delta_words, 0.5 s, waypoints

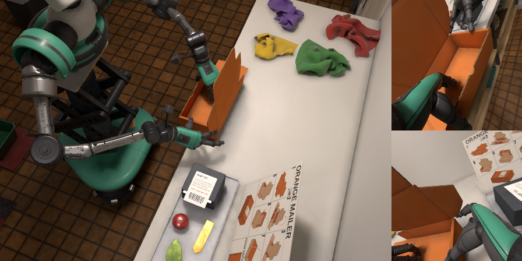R 36 1187 768, 50 49 71, 79 7 -61, 96, tips 9 -16 121, 20 91 128, 4 132 119, -11 39 106, -18 34 83. L 42 1241 985, -3 99 11, -55 -11 83, 96, tips 15 13 123, 21 -103 125, 4 -106 125, -12 -107 122, -28 -104 102. Base. Camera 2073, 0 84 54, 100 0 0

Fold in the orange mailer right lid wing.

R down 1 tipaway 0t492497497i500500500r500500500l500500500 L left 3 down 28 away 4 tipaway 0 close 1t500499500i500497499m500500500r500500500l500501500 B500500500
